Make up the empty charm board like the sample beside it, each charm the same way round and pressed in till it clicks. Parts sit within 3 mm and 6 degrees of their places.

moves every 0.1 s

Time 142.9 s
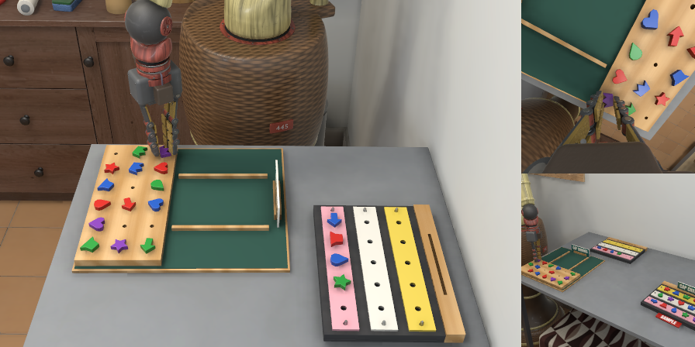C540 R451704520500600500414500449020e477549571

R501488501
R501478500500501500500
R508471492500503500500
R519471478500505500500
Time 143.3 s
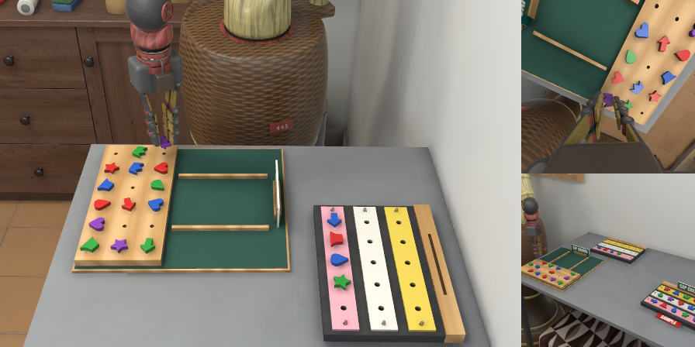C540 R453696518500600500413500452020e480545575

R530479465500506500500
R536490457500506500500
R538498456500507499500
R538499455499507499500
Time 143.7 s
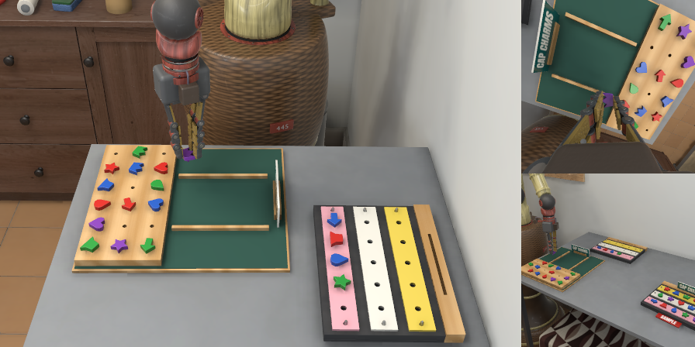C540 R468692500499600501408500460020e486546568

R538498456499507499500
R538499457499506499500
R538499456499506499500
R538499455499507499500
